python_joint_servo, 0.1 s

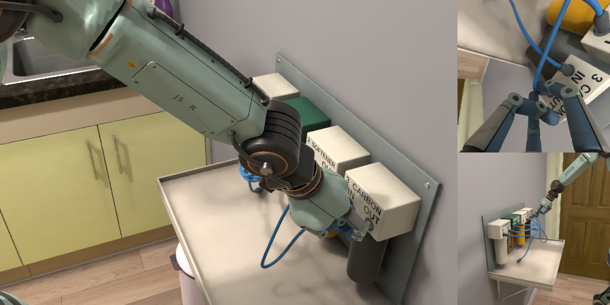R joints 7 16 110 27 17 -37, 570 -37 1044, 54 6 -84, 83 10 54, 19, tips 0 28 102, 11 7 145, -10 6 144. Torso joints 285. Camera 270 -487 1564, 20 79 -58, 97 -26 -2
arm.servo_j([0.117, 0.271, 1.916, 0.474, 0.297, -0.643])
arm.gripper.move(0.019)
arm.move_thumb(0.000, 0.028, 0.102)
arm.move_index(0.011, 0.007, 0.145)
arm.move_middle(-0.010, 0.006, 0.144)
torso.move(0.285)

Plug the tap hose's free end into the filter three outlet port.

arm.servo_j([0.118, 0.270, 1.917, 0.476, 0.297, -0.645])
arm.gripper.move(0.002)
arm.move_thumb(0.000, 0.027, 0.103)
arm.move_index(0.001, 0.001, 0.140)
arm.move_middle(0.000, 0.000, 0.139)
